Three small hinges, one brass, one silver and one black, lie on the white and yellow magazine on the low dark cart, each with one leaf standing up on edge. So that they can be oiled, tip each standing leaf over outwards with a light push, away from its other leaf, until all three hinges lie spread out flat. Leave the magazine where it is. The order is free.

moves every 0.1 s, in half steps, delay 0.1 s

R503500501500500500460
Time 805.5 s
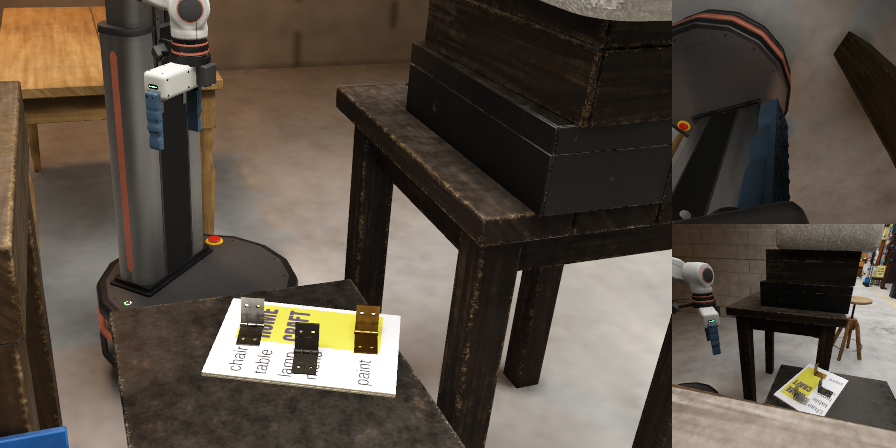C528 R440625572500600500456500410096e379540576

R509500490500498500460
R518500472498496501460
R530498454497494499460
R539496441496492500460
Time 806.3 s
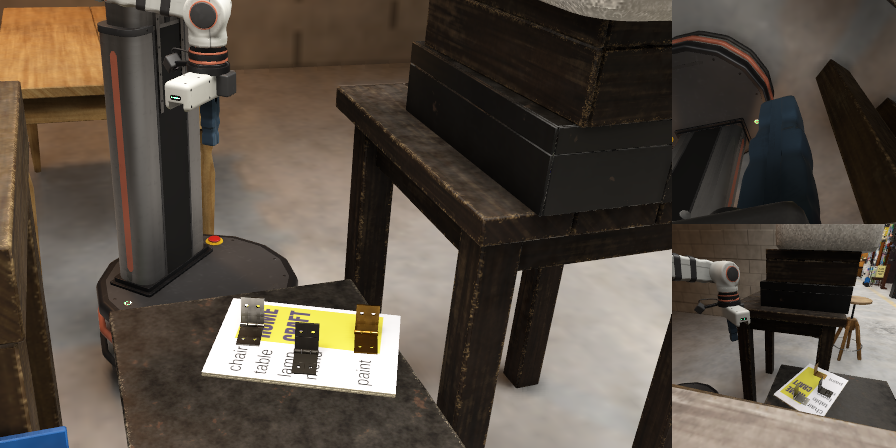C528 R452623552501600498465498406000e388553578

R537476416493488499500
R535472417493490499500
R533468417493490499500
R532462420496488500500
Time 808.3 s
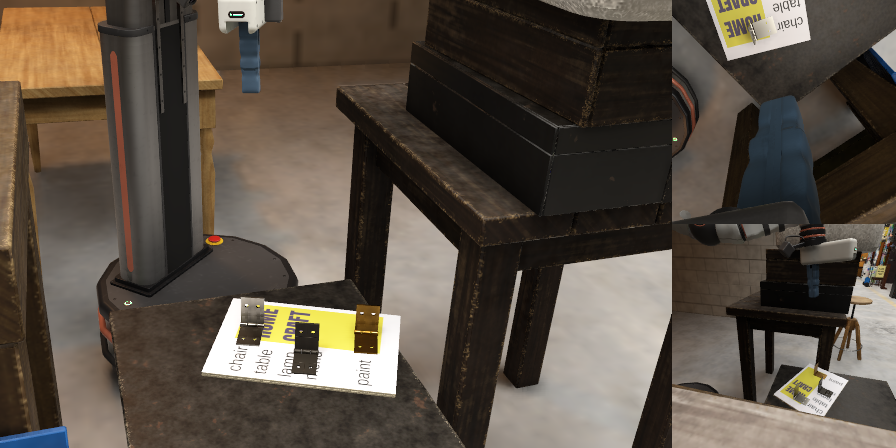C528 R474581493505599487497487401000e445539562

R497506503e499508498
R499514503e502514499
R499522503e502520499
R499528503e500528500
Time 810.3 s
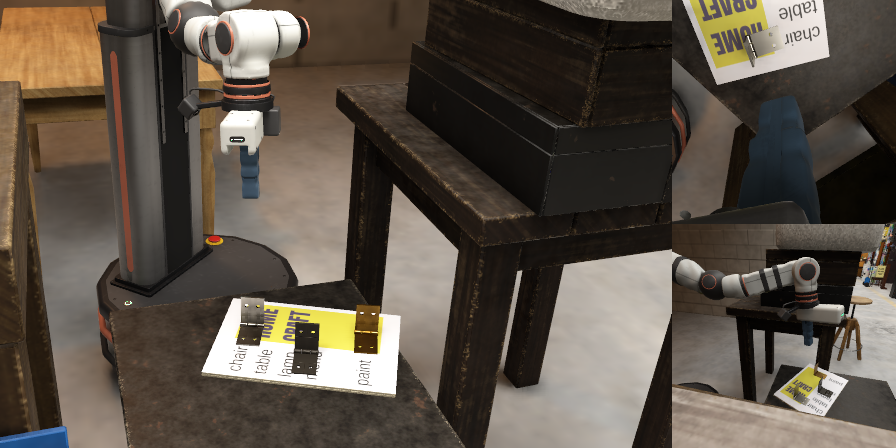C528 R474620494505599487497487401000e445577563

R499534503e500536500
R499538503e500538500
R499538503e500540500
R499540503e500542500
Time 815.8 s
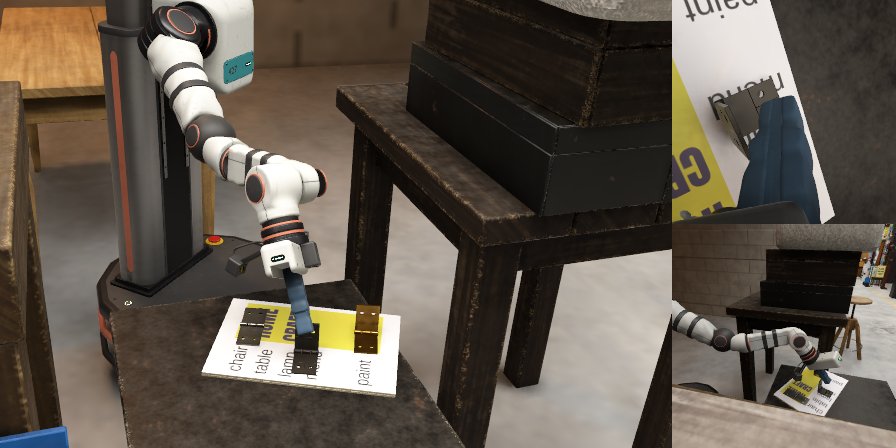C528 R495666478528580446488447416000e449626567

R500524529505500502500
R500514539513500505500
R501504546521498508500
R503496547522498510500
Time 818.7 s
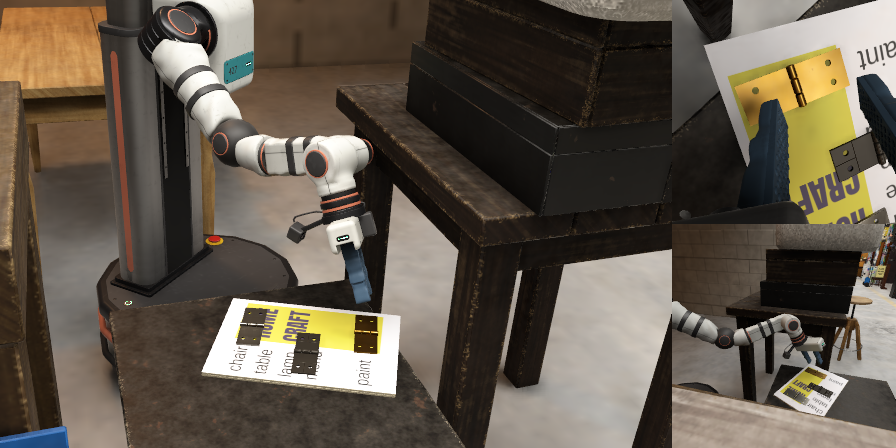C528 R517663507530588463489464407056e458631578

R473430523
R476442519
R481456515
R489476509
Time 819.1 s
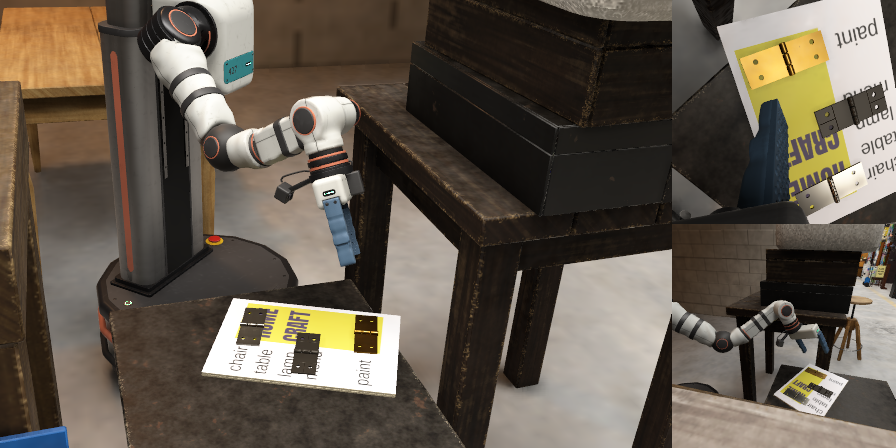C528 R512649511530587462489464407096e455633576

hold
hold
hold
hold
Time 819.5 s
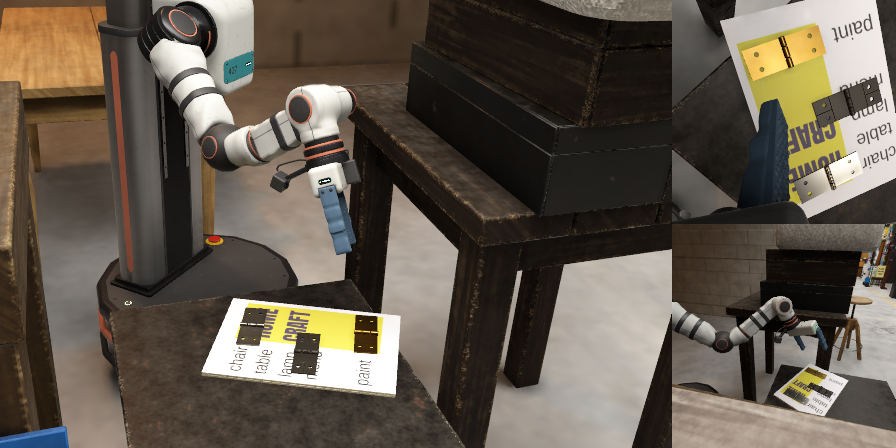C528 R510646512530588463490464407096e455633576

hold
R500496500
hold
hold
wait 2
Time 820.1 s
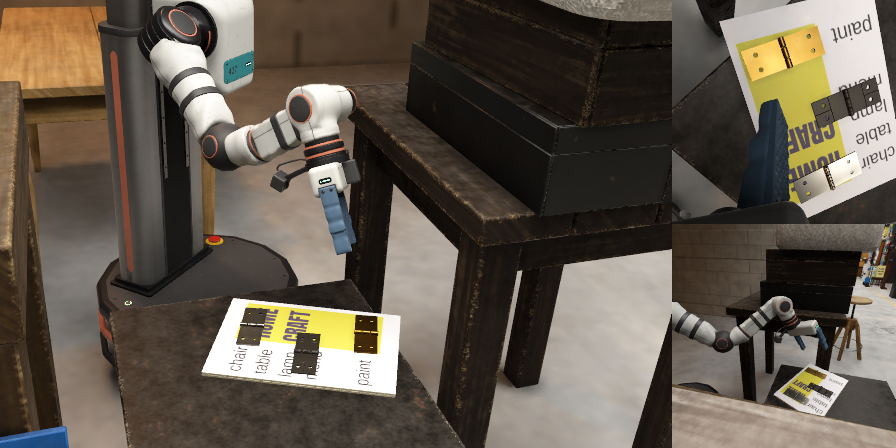C528 R510646512530588463490464407096e455632575

hold
R499498503
hold
hold
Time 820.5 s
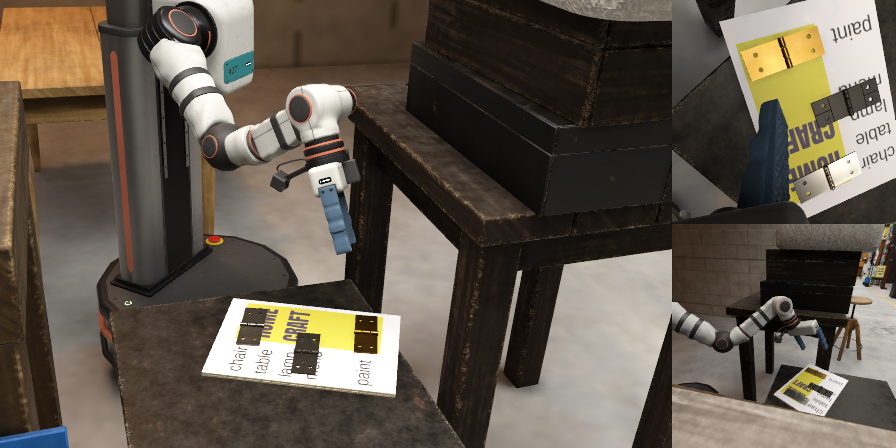C528 R510646512530588463490464407096e455632575

hold
hold
hold
hold
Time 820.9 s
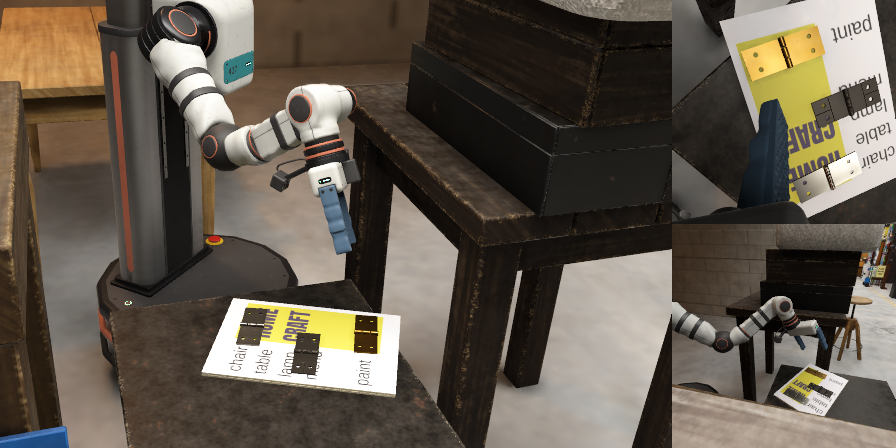C528 R510646512530588463490464407096e455632575

done
